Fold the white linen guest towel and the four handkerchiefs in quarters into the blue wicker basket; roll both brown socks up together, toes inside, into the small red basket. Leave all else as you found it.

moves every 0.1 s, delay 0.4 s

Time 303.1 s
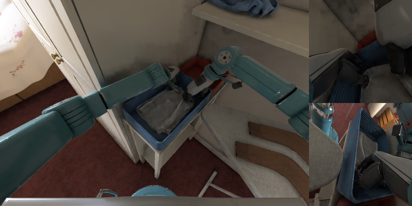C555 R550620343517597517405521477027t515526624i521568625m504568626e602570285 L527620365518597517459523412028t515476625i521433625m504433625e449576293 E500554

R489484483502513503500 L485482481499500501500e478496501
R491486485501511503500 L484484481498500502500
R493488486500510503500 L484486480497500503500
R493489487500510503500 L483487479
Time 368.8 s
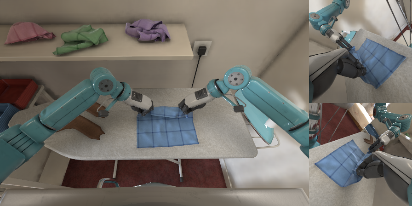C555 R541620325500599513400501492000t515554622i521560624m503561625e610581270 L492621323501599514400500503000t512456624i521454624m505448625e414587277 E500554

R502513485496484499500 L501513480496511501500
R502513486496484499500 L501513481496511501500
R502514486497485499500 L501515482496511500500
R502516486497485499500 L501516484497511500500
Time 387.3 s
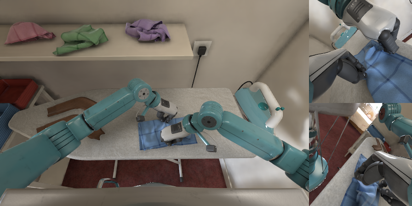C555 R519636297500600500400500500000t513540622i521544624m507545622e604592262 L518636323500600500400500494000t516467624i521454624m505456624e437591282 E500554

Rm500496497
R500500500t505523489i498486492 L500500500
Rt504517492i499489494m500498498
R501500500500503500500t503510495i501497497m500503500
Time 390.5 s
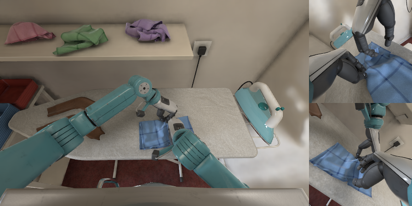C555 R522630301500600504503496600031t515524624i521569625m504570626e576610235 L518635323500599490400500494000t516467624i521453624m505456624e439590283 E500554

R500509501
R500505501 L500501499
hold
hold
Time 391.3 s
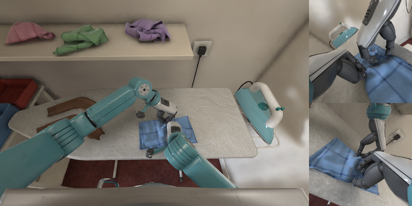C555 R521638303501600504511496599031t515524624i521569625m504570626e574610233 L518637322500599489400500494000t516467624i521453624m505456624e439590283 E500554

R500503500
R500503500
R500503500
Rt501500501
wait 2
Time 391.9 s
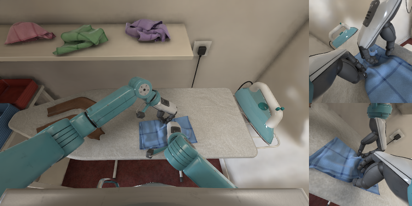C555 R521639303501600504511496599031t514524624i521569625m504570626e574610233 L518637322500599489400500494000t516467624i521453624m505456624e439590283 E500554

R500504500
hold
Rt501506500i500497501m500494500
R501503500
Ri500496500m500494499
Rt501501499i500493499m500494499 L500500501
R501502501m500494499
Ri500495500
R500502501i500496500m500495500
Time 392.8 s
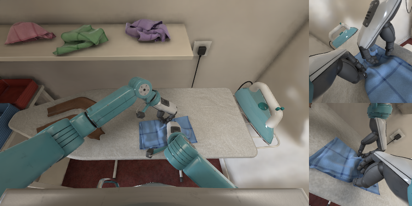C555 R521639303500600503511497599026t514525625i521568626m504566626e574610233 L518637322500599489400500494000t516467624i521453624m505456624e439590283 E500554

R500503500t500501500i500496500m500496500
Ri500495500m500496500
Ri500496500m500495500
Ri500496500
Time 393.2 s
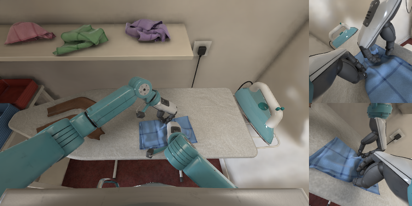C555 R521639303500600503511497599021t515525624i521562625m504560625e574610233 L518637322500599489400500494000t516467624i521453624m505456624e439590283 E500554

Ri500495500m500495500
Ri500495500m501495500
Ri500495500m501495500
Ri500495499
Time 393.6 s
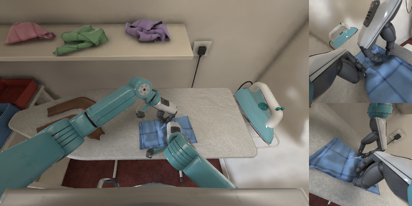C555 R521639303500600504511496599015t514525624i521556625m504554625e574610233 L518637322500599489400500494000t516467624i521453624m505456624e439590283 E500554

Rt501508499m500499499
Rt502520495i499490495m500495497
Rt504531490i498484492m500492495
Rt504530488i498484491m501491495
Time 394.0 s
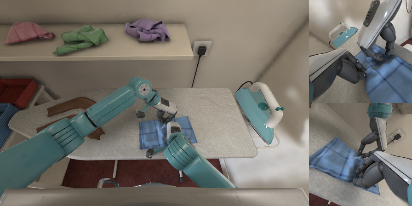C555 R521639303500600504511496599010t514525624i521551626m504549625e574610233 L518637322500599489400500494000t516467624i521453624m505456624e439590283 E500554

hold
Rt505523490i498484492m501495498
R500502500i498483491
Rt505523490
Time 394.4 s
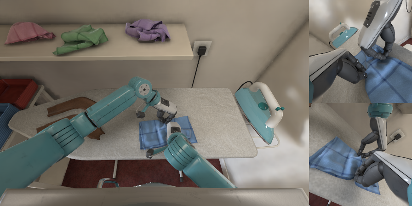C555 R521639303501600503511497599000t515536622i521544623m504544623e574610233 L518637322500599489400500494000t516467624i521453624m505456624e439590283 E500554

R500503500
Rt504524490
hold
Ri497483490
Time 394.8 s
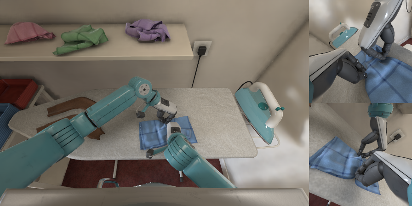C555 R521639303501600504511496599000t514539622i521545624m505542623e574610233 L518637322500599489400500494000t516467624i521453624m505456624e439590283 E500554

R499502500t504524489
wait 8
R499501500500499500500 L500498500
R499498500500498500500 L500496500
R499494500500497500500m499494496 L500494501
R500490500500496500500 L500492501
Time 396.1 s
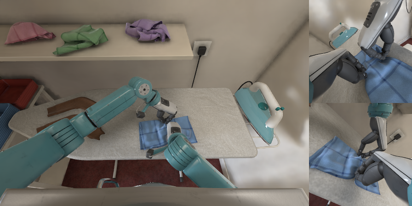C555 R521639303501600504511496599000t515539622i521545624m506542623e574610233 L518637322500599489400500494000t516467624i521453624m505456624e439590283 E500554

R500488500500496501500 L500490500
R500487500500495501500 L500489500
R499486499500495500500 L499489501
Ri497483491m500496497 L499493501
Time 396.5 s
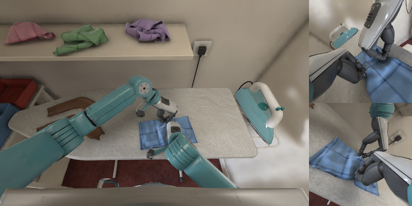C555 R521638303501600504509496600000t515539622i521545624m506542623e575610233 L518635322500599489400500494000t516467624i521453624m505456624e439590283 E500554

R500498500500499500500i498485492m500498497
hold
Rt504522490i498485491m501498497
R500500500500499500500t503516493i499489495m501499499 L500500500
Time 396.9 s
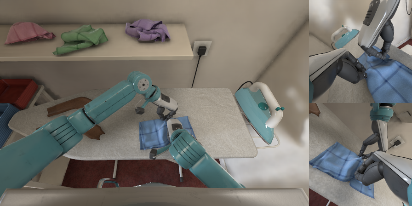C555 R521632302500600504501496600000t514540622i521545624m505542623e576610235 L517630323500599489400500494000t516467624i521453624m505456624e439589284 E500554

R500499499500497500500t502502498i501502499m499509502
R501497498500494500500t500480502i502525503m498524504
R502496498499490500500t500469502i503534501m499532503 L500500500501500500500
R503495498499487500500i501530501m500524501 L500501500
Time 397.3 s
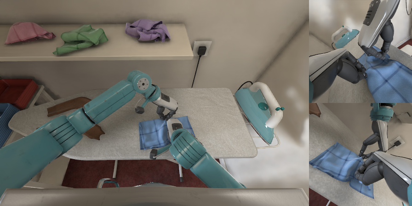C555 R521632303500600504501496600000t514542622i520547624m504545622e576610235 L517630322500599489400500494000t516467624i521453624m505456624e438588284 E500554

R503493497500484500500i499516499m501515500 L500501500501500500500
R503493496499483499500m501508499 L501501500502500500500
R503494497499482499500m501505500
R503494497499482500500t501500501 L500501500501500500500
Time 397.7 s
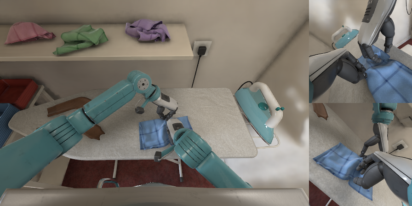C555 R521630302500600503489497599035t514522624i523573627m502570626e580609236 L517630323500599490400500494000t516467624i521453624m505456624e438588284 E500554

R503495497499482500500i500499500 L500501501502500500500
R503496498499482500500t501501501
R503497497499482500500 L500500500501500500500
R503497498499482500500 L500500500501500500500
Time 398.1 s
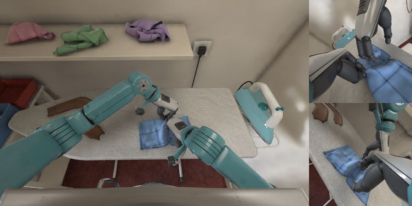C555 R523628300500600502463498593056t514511623i522582626m504581626e588606239 L518630323500600492400500494000t516467624i521453624m505456624e438589284 E500554

R502498498499483500500 L500501500502500500500
R502499498499483500500
R503500498499482500500 L500501500501500500500
R503500498499482500500 L500501500501500500500
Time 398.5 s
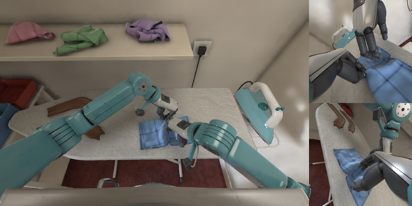C555 R524626299500600501440499580055t515512624i522582626m504582626e597602244 L518630323500600494400500494000t516467624i521453624m505456624e438589284 E500554

R502500498500482500500 L500501500501500500500
R502500498500482500500 L500501500501500500500
R502501498499482500500 L500501500501500500500
R502500499499482501500 L500501500502500500500
